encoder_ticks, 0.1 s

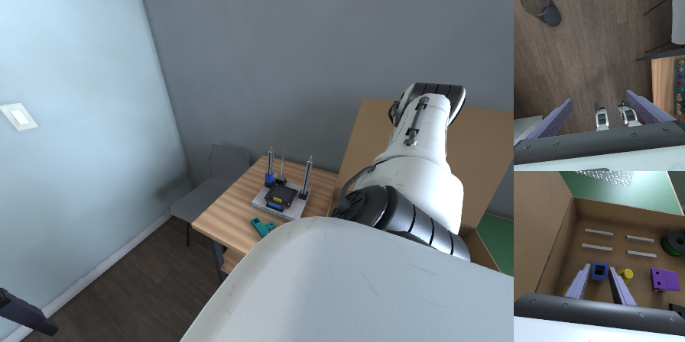R joints 27 110 -119 78 118 -41 -48, -179 -700 42, -59 0 -81, -1 100 1, 44. L joints 85 25 -79 92 -94 99 -115, 479 95 192, 0 0 -100, 0 -100 0, 128. Torso joints 404. Base. Head -60 34. Camera 114 -77 591, 41 -72 -57, -87 -50 0
2359,3300,694,2941,3395,1584,1500,44,3015,2337,1148,3091,974,3172,745,128,404,0,0,2048,1363,2440

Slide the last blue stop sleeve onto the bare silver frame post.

2359,3300,694,2941,3395,1584,1500,18,3015,2337,1148,3090,974,3172,745,128,404,0,0,2048,1364,2440
